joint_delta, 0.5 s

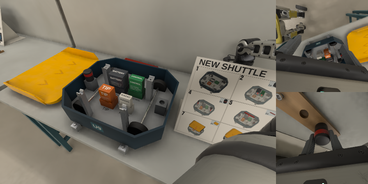R joints 86 90 -110 61 -84 82 -23, 238 -670 54, -24 3 -97, -11 -99 0, 39. L joints 124 37 -85 97 -59 110 156, 380 150 405, 0 0 -100, 100 0 0, 110. Torso joints 461. Base. Head -32 45. Camera 109 -43 486, 60 -37 -71, -53 -85 0

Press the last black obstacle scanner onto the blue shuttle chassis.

R534525554537453571517485 B500500500 E501500
